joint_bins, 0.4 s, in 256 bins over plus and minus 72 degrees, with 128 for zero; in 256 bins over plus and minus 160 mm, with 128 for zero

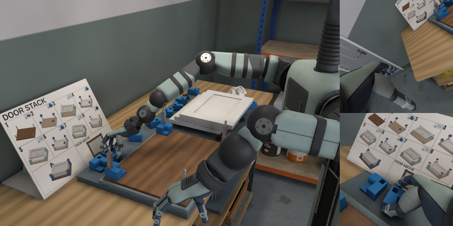R joints 96 19 41 61 18 9 3, 716 -168 49, 25 44 -86, 88 -48 1, 48, tips 12 8 104, 20 69 105, 5 69 106, -9 34 55. L joints 139 71 50 103 59 -1 -65, 511 380 218, 0 0 -100, -99 12 0, 81, tips 13 10 103, 18 -89 104, 3 -89 105, -11 -90 102. Torso joints 706. Base. Camera 592 954 716, -8 -91 -41, -100 7 3

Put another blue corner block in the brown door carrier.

130 129 128 130 129 128 128 101 129 138 125 128 123 127 127 123 126 128 128 126 128 128 128 128 128 128 128 255 128 128 128 128 128 128 128 128 128 128 128 128 128 128 128 128
